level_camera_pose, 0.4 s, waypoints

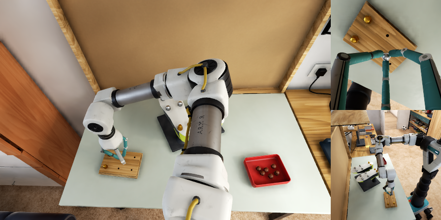R -245 775 355, 0 100 0, 100 0 2, 13, tips 0 -12 199, 11 7 200, -12 7 199. Camera 852, -6 79 61, 100 7 0
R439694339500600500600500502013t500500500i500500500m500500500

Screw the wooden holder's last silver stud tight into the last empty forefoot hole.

R457677359500600500587500549000t500506498i491494497m509495497
